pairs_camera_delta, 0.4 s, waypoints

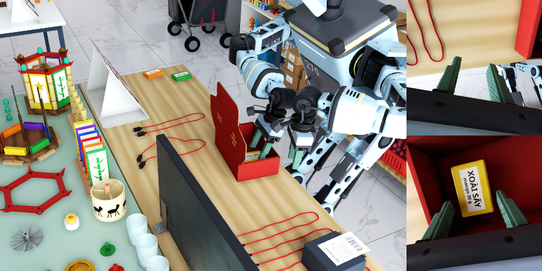R 189 51 1571, -34 83 44, -28 -54 79, 66. L 277 75 1387, -7 82 56, -5 -57 82, 40. Base. Camera 987, 1 -83 -56

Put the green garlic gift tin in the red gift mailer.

R: position x=+2 y=-70 z=-5 rotation rx=+0.0 ry=-0.6 rz=-0.3 | L: position x=+0 y=+0 z=+0
